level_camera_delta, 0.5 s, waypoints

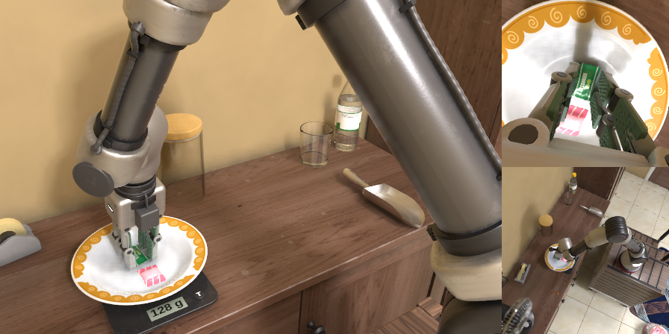R -192 518 615, -12 98 17, 79 -1 62, 26. Camera 570, 0 50 87, 100 -1 0

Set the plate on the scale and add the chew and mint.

R500491500500500500513
